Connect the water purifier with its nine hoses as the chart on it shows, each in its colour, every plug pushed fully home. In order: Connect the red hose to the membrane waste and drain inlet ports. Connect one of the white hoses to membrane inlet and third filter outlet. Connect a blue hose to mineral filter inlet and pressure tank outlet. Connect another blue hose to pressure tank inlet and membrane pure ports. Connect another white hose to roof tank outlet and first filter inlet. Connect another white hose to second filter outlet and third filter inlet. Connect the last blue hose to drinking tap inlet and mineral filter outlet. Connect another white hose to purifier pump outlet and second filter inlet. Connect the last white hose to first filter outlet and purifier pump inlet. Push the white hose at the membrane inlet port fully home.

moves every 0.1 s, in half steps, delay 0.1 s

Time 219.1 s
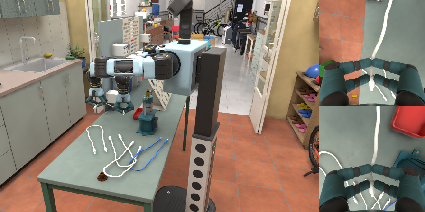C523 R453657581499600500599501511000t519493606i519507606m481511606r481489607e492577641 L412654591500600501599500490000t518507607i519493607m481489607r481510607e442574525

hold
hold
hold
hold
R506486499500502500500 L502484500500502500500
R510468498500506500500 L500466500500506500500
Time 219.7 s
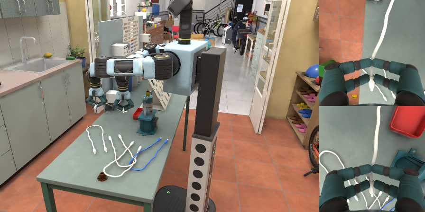C523 R453655581500600501599500511000t519493606i519507606m481511606r481489607e492576642 L412654591500600501599500490000t518507607i519493606m481489607r481510607e442574525

R518442497500510500500 L498436500500510500500
R524418496500514500500e502454514 L498410500500514500500e495454495
R531388493500520500500 L496380501500518500500
R535366494502524500500 L496358503500522500500
R539350491502526498500 L494344503500526500500
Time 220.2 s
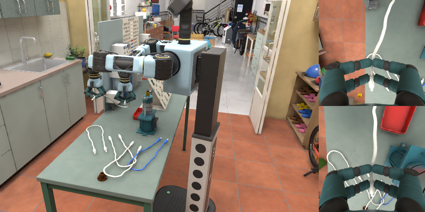C523 R458636580499600500600501499000t519493606i519507606m481511606r481489607e493566646 L410634592500600501598500479000t518507607i519493606m481489607r481510607e441564522

R541346493502528498500e514426512 L496338501498528500500e507436505
R538350499500534498500e519426513 L504344499498536498500e512434508
R535358512500540498500e523430518 L514354500498544498500t500488490e514438510
R530374531500550498500e531440527 L528370499498556498500e514448508
R525386550500560498500 L540384499498568500500e512454500
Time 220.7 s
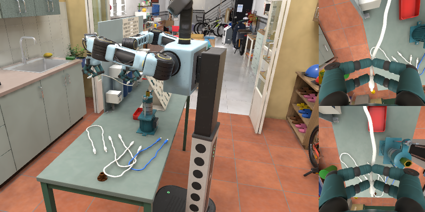C523 R464607580499600500597501477000t519493606i519507607m481511606r481489607e497553649 L410605592500600501590500456000t518507607i519493607m481489607r481510607e442553521

R517402572500572498500 L552398497498578500500i500517484e511460494
R511414587500582498500 L560408496498586500500e511462492
R509422596500588498500 L566414495498590500500
R507424600500590500500 L568416494498592500500
R508424602500590500500 L568418494498592500500
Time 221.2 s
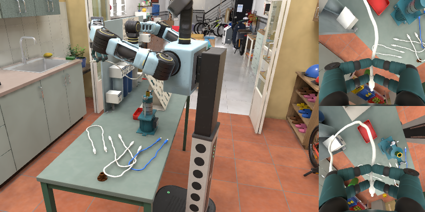C523 R467588597500600500570500429000t519493606i519507607m481511606r481489607e507543659 L421584591499600500549501413000t518507607i519493606m481489607r481510607e445543519

R508426602502590500500 L568420494498590500500
R506428603502590500500e562474532 L560426494498582500500e515472504
R505428599502588500500e557474527 L552438495498570500500e517466503
R505436588500580500500e550478520 L540452495498554498500e518466501
R505444576500568500500 L528466495500538498500e514474502
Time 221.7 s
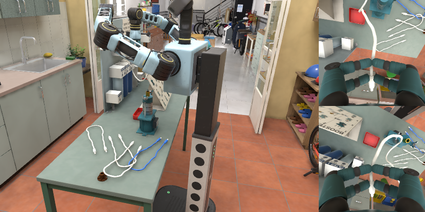C523 R468572618499600500512500401000t519493606i519507607m481510606r481489607e521538668 L434568590498600500491500400000t518507607i519493606m481489607r481510607e447537518

R504460556502552500500 L515482495
R503472538502536500500 L508492497
R501484520502520500500 L504498497500502500500
hold
hold
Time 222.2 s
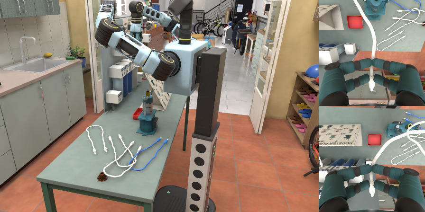C523 R468565629499600500481500402000t519493606i519507607m481510606r481489607e527536670 L436565590499600500479500402000t518507607i519493606m481489607r481510607e449534518

hold
R504498497
L502498498
hold
hold
R501498496
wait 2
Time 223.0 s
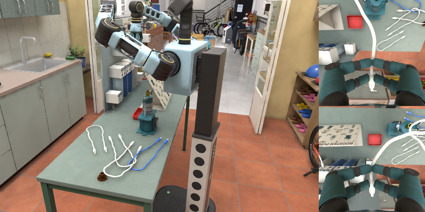C523 R468565629499600500481500402000t519493606i519507607m481510606r481489607e528536670 L436565590499600500479500402000t518507607i519493606m481489607r481510607e449534518

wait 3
B500499501
B499497502
B499495503
B499494504
B499493505
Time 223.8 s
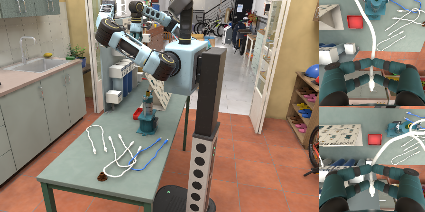C523 R468565629499600500481500402000t519493606i519507607m481510606r481489607e527536671 L437565590499600501480500402000t518507607i519493606m481489607r481510607e450534518

B498492505
B498491506
B498491506
B498490506
B498490507
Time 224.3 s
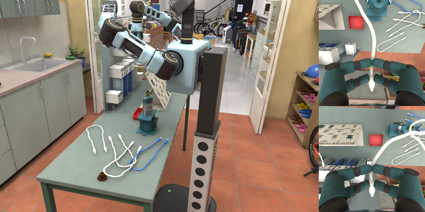C523 R470565631499600500483500401000t519493606i519507607m481510606r481489607e528536674 L439565592499600500482500402000t518507607i519493606m481489607r481510607e453533520

B498490507
B498490507
B499490506
B499490506
B498491506
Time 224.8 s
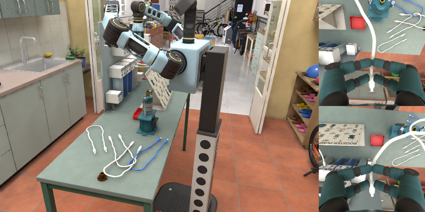C523 R471565634499600500486500401000t519493606i519507607m481510606r481489607e528536678 L441565594499600500484500401000t518507607i519493606m481489607r481510607e457534522

B498492506
B499493505
B499494504
B499495503
B499496502
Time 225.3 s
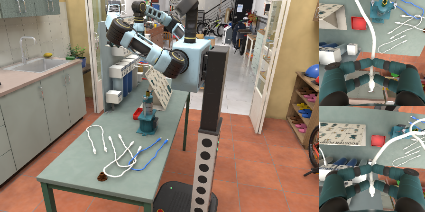C523 R472565636499600500488500401000t519493606i519507607m481510606r481489607e528536681 L443565595499600500486500401000t518507607i519493606m481489607r481510607e460533524

hold
hold
Ri500482483 B500499501
B500498502
B499497502
